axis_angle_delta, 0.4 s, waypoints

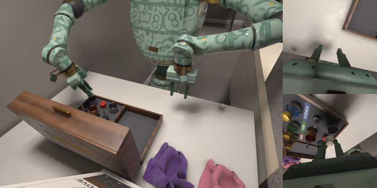R 511 -135 128, -28 24 -93, -64 -77 0, 27. L 336 232 134, 0 0 -100, 18 -98 1, 48. Base. Camera 857 398 584, -63 -44 -64, -54 84 -5

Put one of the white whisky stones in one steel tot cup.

right position: -0.2 -1.3 -2.5; rotation: -0.74 0.65 -0.17 0.3; gripper: 2.2
left position: 0.0 0.1 0.0
base: 0.0 0.0 0.0
